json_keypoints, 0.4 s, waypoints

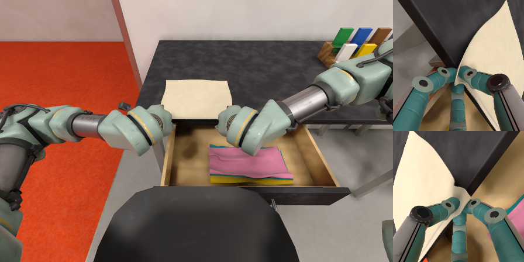R 498 -101 810, 77 0 -64, -64 0 -77, 0, tips 0 -7 148, 4 6 148, -5 5 147. L 499 109 811, 77 -1 -64, 64 0 77, 0, tips 0 8 148, 4 -5 148, -6 -5 149. Base. Head 0 49. Camera 104 0 1208, 66 0 -75, 0 -100 0
{"right": {"points": [406.3, -101.5, 886.9, 504.6, -101.1, 817.4, 491.7, -101.0, 802.1], "thumb": [0.0, -6.6, 148.4], "index": [4.1, 6.2, 147.6], "middle": [-5.1, 4.8, 146.7]}, "left": {"points": [406.3, 109.7, 887.6, 505.0, 108.7, 818.7, 492.3, 108.7, 803.3], "thumb": [0.0, 8.0, 147.9], "index": [3.9, -4.8, 147.6], "middle": [-6.4, -5.3, 148.6]}, "base": [0.0, 0.0, 0.000], "head": [0.001, 0.849]}

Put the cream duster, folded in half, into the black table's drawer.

{"right": {"points": [406.7, -101.8, 917.3, 517.6, -101.5, 862.8, 479.6, -101.5, 817.5], "thumb": [0.0, 22.8, 128.2], "index": [-26.6, -15.7, 117.8], "middle": [25.6, -14.7, 118.5]}, "left": {"points": [406.3, 109.7, 918.5, 517.6, 108.8, 864.5, 479.3, 108.8, 818.7], "thumb": [0.0, -21.0, 128.2], "index": [-26.9, 15.3, 117.1], "middle": [27.3, 15.8, 116.9]}}
